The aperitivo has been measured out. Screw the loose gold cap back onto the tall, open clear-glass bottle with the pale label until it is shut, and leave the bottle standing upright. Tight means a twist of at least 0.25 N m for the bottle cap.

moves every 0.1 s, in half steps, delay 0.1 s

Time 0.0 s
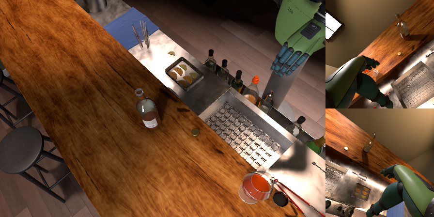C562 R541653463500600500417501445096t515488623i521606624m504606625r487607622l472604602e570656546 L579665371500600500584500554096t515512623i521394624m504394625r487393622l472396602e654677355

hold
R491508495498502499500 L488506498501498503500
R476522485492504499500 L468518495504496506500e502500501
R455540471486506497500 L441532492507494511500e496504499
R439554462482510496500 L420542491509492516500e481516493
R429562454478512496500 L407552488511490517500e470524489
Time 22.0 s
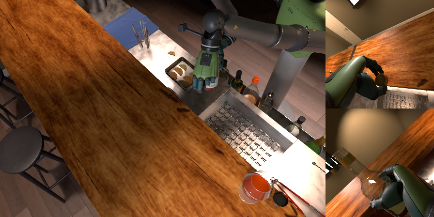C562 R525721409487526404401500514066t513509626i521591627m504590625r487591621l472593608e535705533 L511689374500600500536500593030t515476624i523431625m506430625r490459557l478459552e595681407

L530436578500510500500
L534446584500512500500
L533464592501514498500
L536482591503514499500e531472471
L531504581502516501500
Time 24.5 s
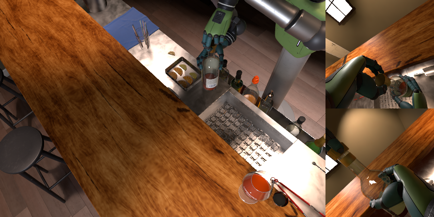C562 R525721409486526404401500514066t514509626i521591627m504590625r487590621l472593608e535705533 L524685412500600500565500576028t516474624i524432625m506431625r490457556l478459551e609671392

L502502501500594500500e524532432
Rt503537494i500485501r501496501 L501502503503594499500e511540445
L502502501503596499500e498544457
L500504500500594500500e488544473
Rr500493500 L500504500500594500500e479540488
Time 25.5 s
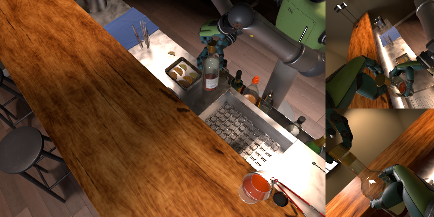C562 R525721409486526404401500514067t514509626i520591627m503590625r487590622l472593608e535705533 L525684411499600499567500425028t516474624i524432625m506431625r490457556l478459551e604687380

hold
hold
hold
Lt500485496m500508498
L500502500t500493498i499503499m500503499
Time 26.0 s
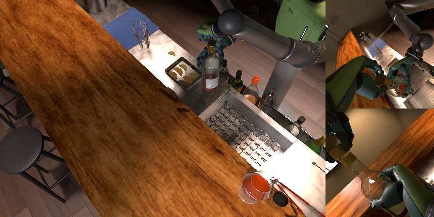C562 R525721409486526404401500514067t514509626i520591627m503590625r487590622l472593608e534705533 L525685412499600500545500411028t516474624i524432625m506431625r490457556l478459551e600686388

Lt500501500i500499500m500499500
Lt500501500
Lt500501500i500498500m500498500
Lt500502500i500498500m500498500
Lt500503500i500496500m500496500
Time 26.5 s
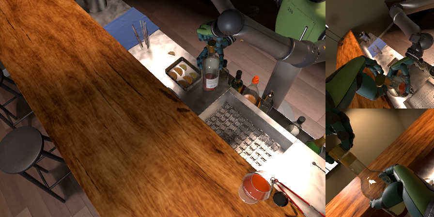C562 R525721409486526404401500514067t514509626i520591627m503590625r487590622l472593608e535705533 L525685412500600500545500411031t516477624i524431625m506429625r490457556l478459551e600686388

Lt500504500
Li500497500m500499500r500500501l500500501
Lm500499500r500500503l500500503
Li500498500r500501503l500501503
L500500500500478500500t500504500i500496500m500496500r500502506l501502506
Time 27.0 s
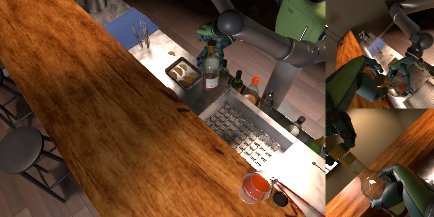C562 R525721409486526404401500514067t514509626i520591627m503590625r487590622l472593608e535705533 L525685412500600500545500411039t516481624i524426625m506426625r490457557l478459552e600686388

L499500502500444500500r500501504l501501503e535508438
L500500500499422502500r500500504l500500503e547502432
L502498501499412502500r500500502l500500502e548490447
L499498502501404503500r500500502l501501503e544478467
L499498502501400503500r500500502e536466487
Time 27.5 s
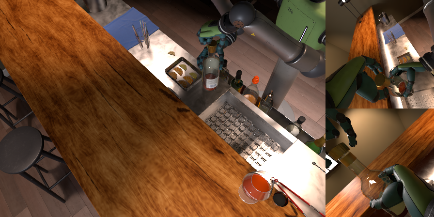C562 R525721409487526404401500514067t514509626i520591627m503590625r487590622l472593608e535705533 L525685412500600499583499445047t515484624i524422625m506422625r490459563l478460557e608686376

L500498500501398503500r500500502e525458509
Rt502537494i501485501r501495500 L499498502500400500500r500501501e513454530
L499500502500402500500r500501501e499454546
L499500502499400502500e487458561
Rr500493500 L500498500499398502500e476464574
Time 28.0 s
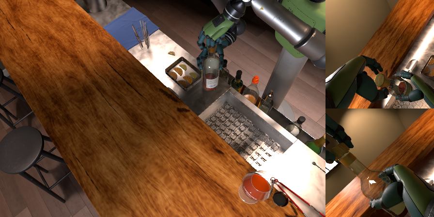C562 R525721409487526404401500514067t514509626i520591627m503590625r487590622l472593608e535705533 L525685412500600500594499534047t515484624i524422625m506422625r490460566l479461560e613675380

L500498500500400500500e467474588
L500498500500406500500t500497500i500503500m500502500e462482595
L502498501498420499500t500492500i499503500m500503500r500500499l500500499e468486591
L502500501498434499500t499500500i499500500m500500501r499500500l500499500e471496583
L502500501500442500500t500493500i499503500m500503500r500500499e476498587
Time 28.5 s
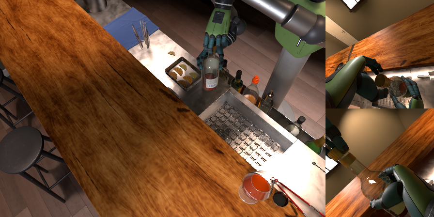C562 R525721409486526404401500514067t514509626i520591627m503590625r487590622l472593608e535705533 L524685411500600500535500594043t516482624i524424625m506424625r490460566l479461560e606669402

L499500502500460500500t500502500i500500501m500501500r500500501e484496569
L501496503i500501500m500501500e494498534
hold
Lt500499500i500502500m500501500l500501500
L500502500500500500500t500493500i500507500m500507500
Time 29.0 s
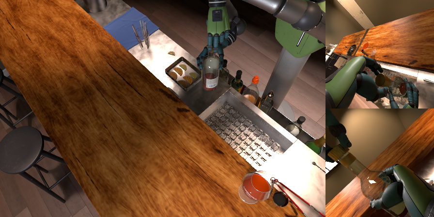C562 R525721409487526404401500514067t514509626i520591627m503590625r487590622l472593608e535705533 L525685411500600500506500600041t515481624i523425625m506425625r490460566l479460560e603668415

Lt500495500i500505500m500505500
L500500500t501487498i500506499m500507499r500500498l500500499
Lt502473491i499512496m500512495r500500497l501500497
Lt504459482i498520493m499520491
L502500501500502500500i498520493m499520491r500500497l501499497
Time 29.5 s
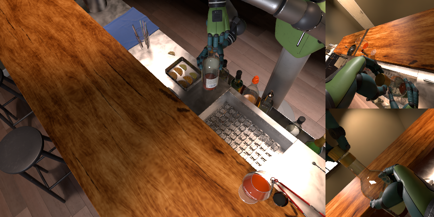C562 R525721409487526404401500514067t514509626i520591627m503590625r487590622l472593608e535705533 L524685412500600500506500600028t515474624i524431625m506430625r490460565l479461559e603668415

L500500500500528500500t505461482i497521493m499522491r500500497l501499497
Rt504537494r500494500 L500500500501566498500
L503500499501590498500i497522493r500500497l500500498
L502500501502598501500m501520491l500500498
L501500503502602501500
